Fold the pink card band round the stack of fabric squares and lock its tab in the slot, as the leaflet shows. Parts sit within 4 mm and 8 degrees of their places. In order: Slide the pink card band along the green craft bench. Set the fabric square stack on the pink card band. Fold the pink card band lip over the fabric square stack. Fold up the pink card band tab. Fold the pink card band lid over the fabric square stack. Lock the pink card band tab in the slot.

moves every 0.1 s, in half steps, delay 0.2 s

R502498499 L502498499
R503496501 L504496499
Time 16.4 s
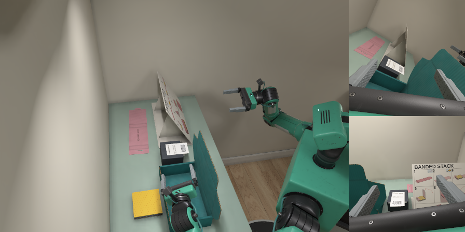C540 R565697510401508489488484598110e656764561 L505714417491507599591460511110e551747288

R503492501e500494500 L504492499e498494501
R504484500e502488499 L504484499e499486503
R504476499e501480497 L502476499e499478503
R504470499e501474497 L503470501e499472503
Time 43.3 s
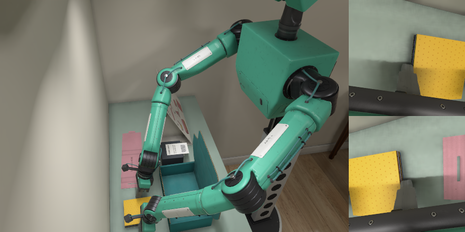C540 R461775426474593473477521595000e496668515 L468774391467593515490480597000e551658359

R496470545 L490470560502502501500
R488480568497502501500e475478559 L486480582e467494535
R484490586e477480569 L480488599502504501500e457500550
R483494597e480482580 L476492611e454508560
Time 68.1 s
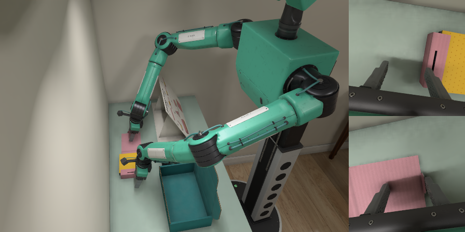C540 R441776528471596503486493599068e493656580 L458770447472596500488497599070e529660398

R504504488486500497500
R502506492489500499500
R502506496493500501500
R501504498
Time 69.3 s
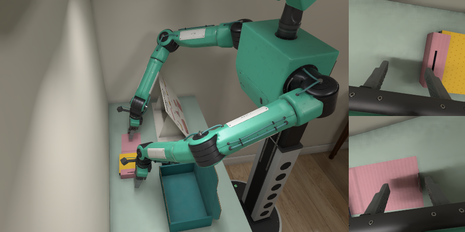C540 R441772533473596494486502599068e496652589 L458770447472596500488497599070e529660398

R491500567504500500500
R496506543506500501500
R499512520
R502518501
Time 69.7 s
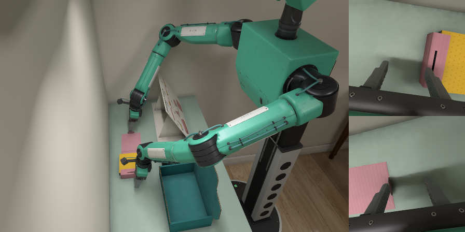C540 R438772549472596497486498599068e498650595 L458770447472596500488497599070e529660398

R501520494502500501500
R503520490
R504516493
R503508495
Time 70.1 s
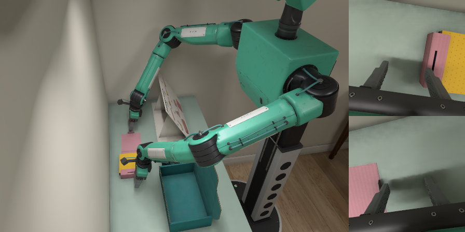C540 R438776550472596499485497599068e498653592 L458770447472596500488497599070e529660398

hold
R501500498
hold
R501500498500500500504
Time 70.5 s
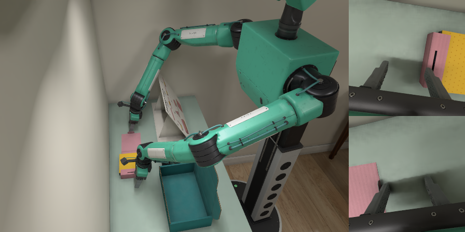C540 R438778549472596499485497599068e498654592 L458770447472596500488497599070e529660398

R503500495 L505510494
R503498490
R504498488 L506510492
R503498490
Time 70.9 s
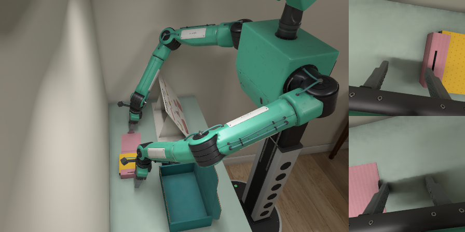C540 R438778548472596499485497599071e498654592 L458770447472596500488497599070e529660398

hold
R503496495
R503492495 L504510496
R503486495
